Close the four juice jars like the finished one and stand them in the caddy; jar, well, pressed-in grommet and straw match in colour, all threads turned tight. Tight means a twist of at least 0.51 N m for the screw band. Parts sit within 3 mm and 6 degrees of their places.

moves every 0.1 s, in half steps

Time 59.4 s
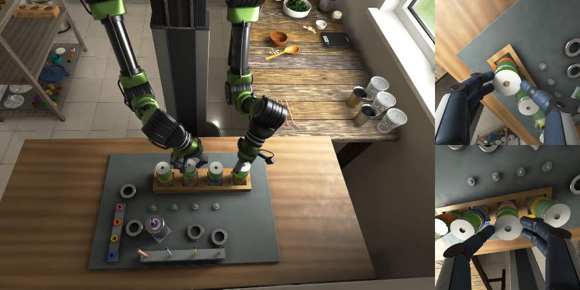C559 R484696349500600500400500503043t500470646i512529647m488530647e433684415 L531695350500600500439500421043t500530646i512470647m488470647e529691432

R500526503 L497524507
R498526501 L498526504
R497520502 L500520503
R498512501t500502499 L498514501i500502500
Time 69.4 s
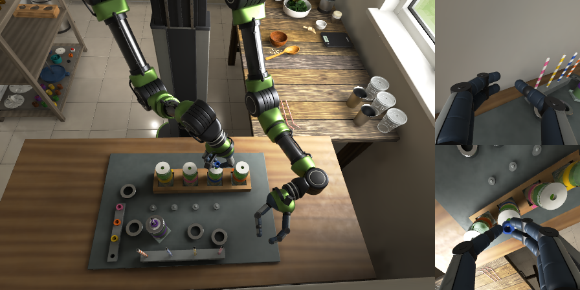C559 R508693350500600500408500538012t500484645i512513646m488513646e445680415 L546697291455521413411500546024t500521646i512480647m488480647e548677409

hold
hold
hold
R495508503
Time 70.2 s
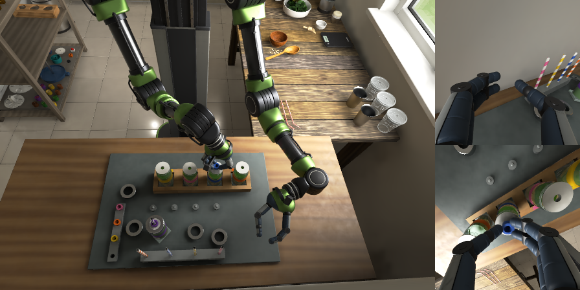C559 R508697350500600500408500538012t500484645i512513646m488513646e443682416 L546697292455521413411500546024t500521646i512480647m488480647e548677409

R498514501t500506498i500496499m500495498
R498504501t500502499i500499499m500498499
R497500502t500499500i500501500m500501500
Rt500498500i500502500m500502500
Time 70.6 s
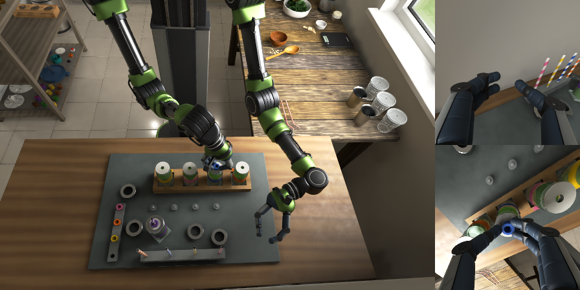C559 R508698350500600500408500538014t500483645i512514646m488514646e443682417 L546697292455521413411500546024t500521646i512480647m488480647e548677409

R498496501t500497500i500503500m500504500
R498488501t500497500i500504500
R498478501t500499500i500496500m500501500
R500476503t500499500i500496500
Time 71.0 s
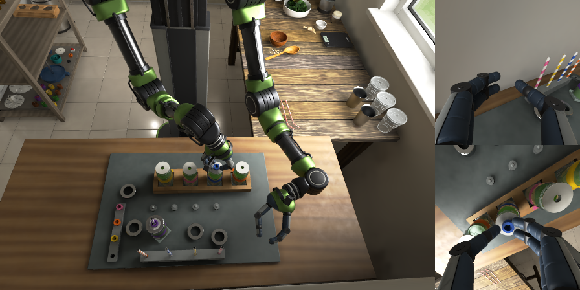C559 R508696350500600500408500538019t500480645i512515646m488517646e443682416 L546697291455521413411500546024t500521646i512480647m488480647e548677409

R501482502m500501500
R501488502t500501500i500501500m500499500
Rt500505499i500498499m500496499
Rt500502500i500498500m500497500
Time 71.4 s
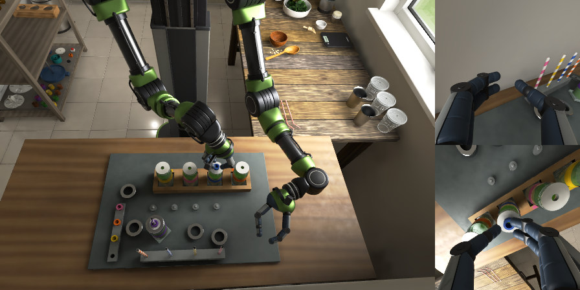C559 R508694350500600500408500538015t500482645i512513646m488515646e444681415 L546697292455521413411500546024t500521646i512480647m488480647e548677409

R497500502t500504500m500496500
Rt500503501m500496501
R497502502
R500502503t500504500m500497500
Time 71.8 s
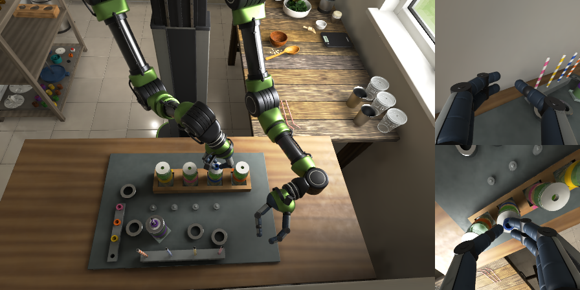C559 R508694350500600500408500538009t500485646i512511646m488511647e444681415 L546697292455521413411500546024t500521646i512480647m488480647e548677409

R500506503t500502499i500498500m500498499
R500512503t500507497i500494498m500494497
R497518502t500501500i500499500m500498500
R497522502t500505499i500497499m500496499
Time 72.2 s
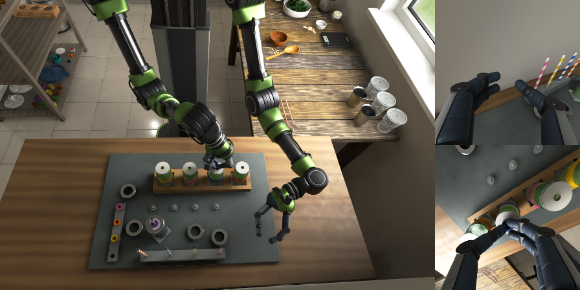C559 R508696350500600500408500538001t500489644i512507645m488508645e444681416 L546697292455521413411500546024t500521646i512480647m488480647e548677409

R497526500t500507497i500496498m500494498
R499526498t500510496i500494498m500493498
R499526498501500502500
R500526500t500509496
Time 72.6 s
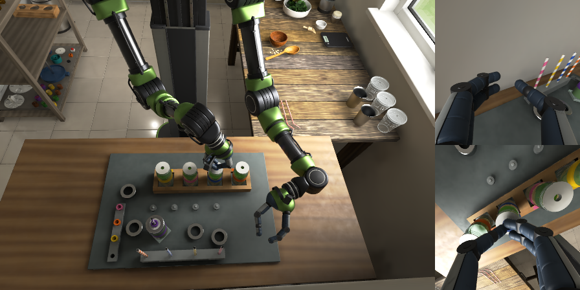C559 R508696350501600500408501538000t500491644i512503643m488509644e444681416 L546697292455521413411500546024t500521646i512480647m488480647e548677409

hold
hold
R498508501
R498492501t500502498i500505501m500497500
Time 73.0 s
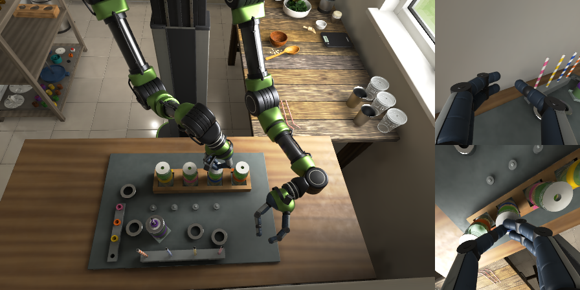C559 R508696350500600500408500538000t500491644i512502643m488509644e444681416 L546697292455521413411500546024t500521646i512480647m488480647e548677409

R498476501t500493501i500514503m500507502
R497462500t500485502i500520503m500514502
R482458496t500484503m500515502
R464466484
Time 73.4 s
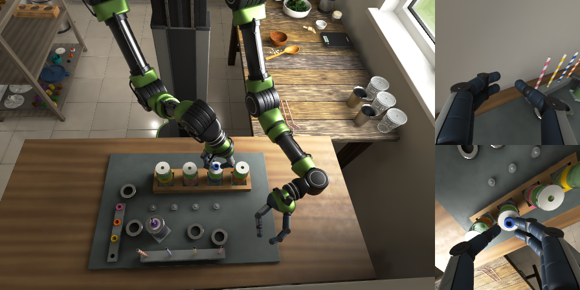C559 R507691349500600500408500538024t500478645i512520646m488520646e445680414 L546697291455521413411500546024t500521646i512480647m488480647e548677409

R434476463
R411482443
R392486432
R387486428
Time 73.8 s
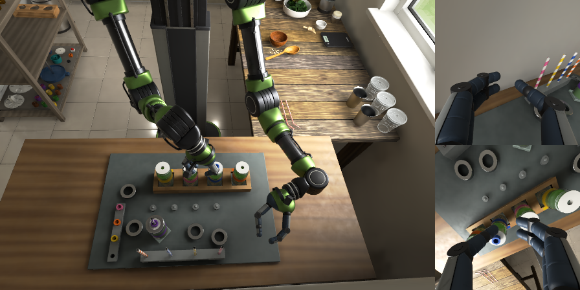C559 R491688339500600500408500538029t500476645i512522646m488522646e440679409 L546697291455521413411500546024t500521646i512480647m488480647e548677409

R386486429
R387486431
R387488431
R387490431
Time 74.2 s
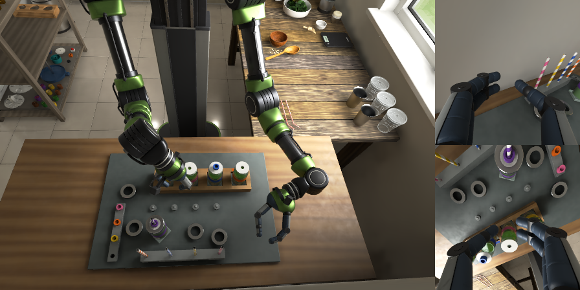C559 R471685326500600500408500538029t500476645i512523646m488522646e432677402 L546697292455521413411500546024t500521646i512480647m488480647e548677409

R386496429
R386502429
R387512431
R388522432
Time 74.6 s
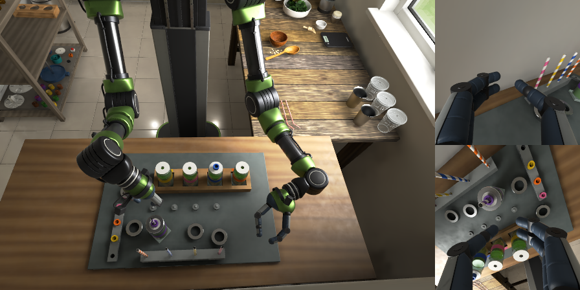C559 R454686314500600501408500538029t500476645i512523646m488522646e424673395 L546697291455521413411500546024t500521646i512480647m488480647e548677409

R392536435
R398550435
R404566441
R410578446
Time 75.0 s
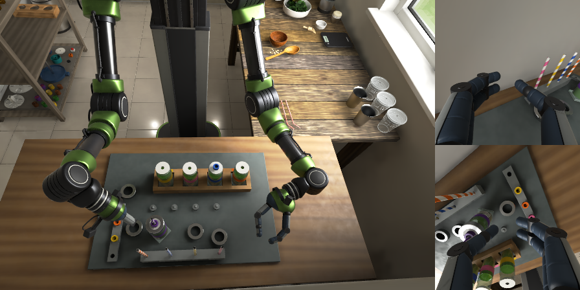C559 R433696301500600501408500538029t500476645i512523646m488522646e415669389 L546697291455521413411500546024t500521646i512480647m488480647e548677409

R422592452
R432600460
R453598472
R472586485
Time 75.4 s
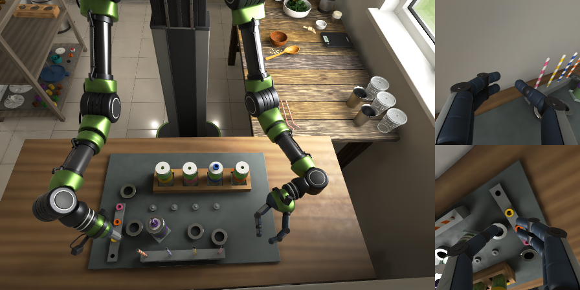C559 R422714294500600501408500538029t500476645i512523646m488522646e410667386 L546697291455521413411500546024t500521646i512480647m488480647e548677409

R488564497
R496540501
R498522501
R500512503
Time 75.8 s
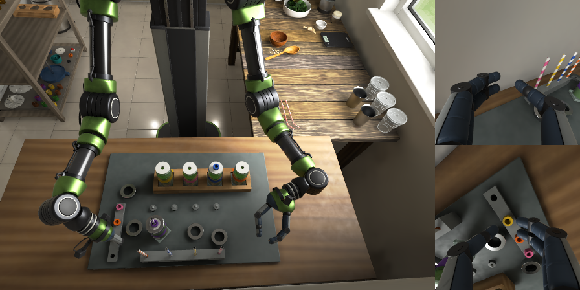C559 R421722293500600500408500538029t500476645i512523646m488522646e409667386 L546697292455521413411500546024t500521646i512480647m488480647e548677409

R501506502
hold
hold
hold
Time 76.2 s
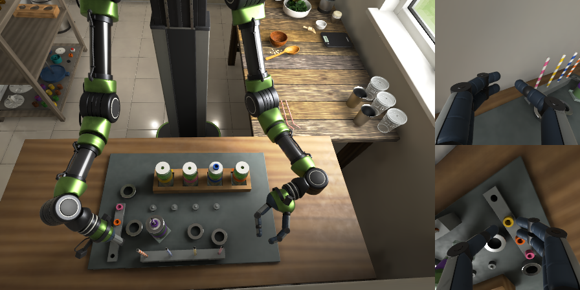C559 R421722293500600500408500538029t500476645i512523646m488522646e409667386 L546697291455521413411500546024t500521646i512480647m488480647e548677409

hold
hold
R501510504
R501524504
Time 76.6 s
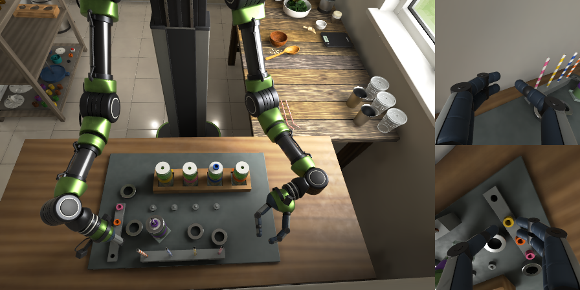C559 R421723293500600500408500538029t500476645i512523646m488522646e409667387 L546697292455521413411500546024t500521646i512480647m488480647e548677409

R502532506
R501532504
R500524503
R500514503
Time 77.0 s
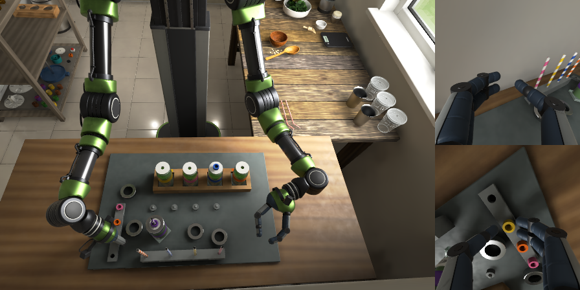C559 R422729293500600500408500538029t500476645i512523646m488522646e409667387 L546697291455521413411500546024t500521646i512480647m488480647e548677409

hold
hold
hold
Rt500505500i500496500m500496500
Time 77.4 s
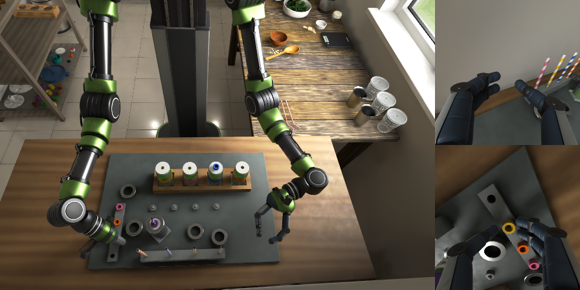C559 R422729293500600500408500538029t500476645i512523646m488522646e409667387 L546697291455521413411500546024t500521646i512480647m488480647e548677409

hold
Rt500505500i500496500m500496500
Rt500505500i500496500m500496500
Rt500505500i500496500m500496500
